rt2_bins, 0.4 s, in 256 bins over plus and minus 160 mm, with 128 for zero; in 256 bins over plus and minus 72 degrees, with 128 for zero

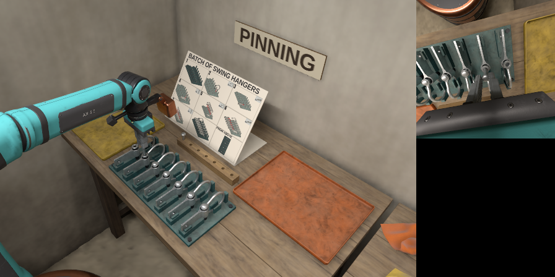R 546 220 133, 1 2 -100, -17 98 2, 16. Base. Camera 258 -609 900, 42 62 -66, 83 -56 0

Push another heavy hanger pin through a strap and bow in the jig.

0 127 129 106 128 128 128 254 128 128 128
